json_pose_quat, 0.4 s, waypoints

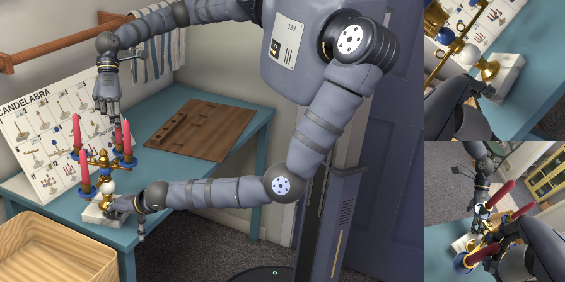R 492 -278 261, 2 1 -100, 29 96 1, 7, tips 19 37 122, 22 70 127, 6 47 119, -10 43 56, -22 42 51. L 520 -76 32, 15 -13 -98, -36 92 -18, 96, tips 15 12 123, 20 -99 126, 4 -106 125, -13 -107 122, -28 -104 102. Base. Camera 735 935 882, -36 -79 -49, -91 40 3
{"right": {"position": [0.492, -0.278, 0.261], "rotation": [0.007, 0.146, 0.989, 0.006], "gripper": 0.007, "thumb": [0.019, 0.037, 0.122], "index": [0.022, 0.070, 0.127], "middle": [0.006, 0.047, 0.119], "ring": [-0.010, 0.043, 0.056], "little": [-0.022, 0.042, 0.051]}, "left": {"position": [0.520, -0.076, 0.032], "rotation": [0.064, -0.190, 0.977, -0.077], "gripper": 0.096, "thumb": [0.015, 0.012, 0.123], "index": [0.020, -0.099, 0.126], "middle": [0.004, -0.106, 0.125], "ring": [-0.013, -0.107, 0.122], "little": [-0.028, -0.104, 0.102]}, "base": [0.000, 0.000, 0.000]}

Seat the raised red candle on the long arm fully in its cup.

{"right": {"position": [0.493, -0.278, 0.272], "rotation": [0.006, 0.145, 0.989, 0.006], "gripper": 0.056, "thumb": [0.016, 0.013, 0.124], "index": [0.023, 0.081, 0.126], "middle": [0.009, 0.087, 0.124], "ring": [-0.010, 0.041, 0.062], "little": [-0.021, 0.039, 0.056]}, "left": {"position": [0.518, -0.071, 0.041], "rotation": [0.060, -0.190, 0.978, -0.064], "gripper": 0.095, "index": [0.020, -0.094, 0.127]}}
